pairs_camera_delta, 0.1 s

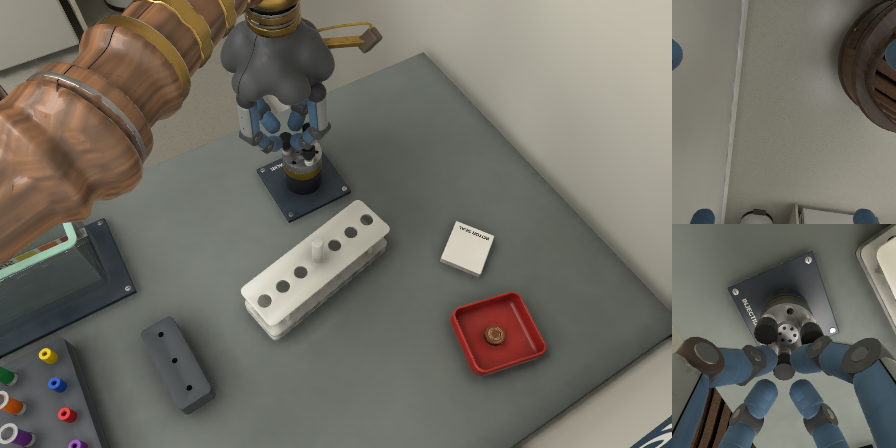R -71 -129 724, -2 51 86, -60 68 -41, 22, tips 0 -21 179, 21 0 178, 0 21 178, -21 0 179. L -177 -543 982, -2 51 86, -6 86 -51, 195, tips 0 110 179, 110 0 179, 0 -110 179, -110 0 179. Base. Camera 688, 2 -50 -86

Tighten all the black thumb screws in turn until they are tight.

R: position x=+0 y=+2 z=+4 rotation rx=+0.0 ry=+0.1 rz=+0.1 thumb thumb_x=+0 thumb_y=+1 thumb_z=-1 index index_x=+0 index_y=+0 index_z=+0 middle middle_x=+0 middle_y=+0 middle_z=+0 ring ring_x=+0 ring_y=+0 ring_z=+0 | L: position x=+0 y=+0 z=+0 rotation rx=+0.1 ry=+0.1 rz=+0.0
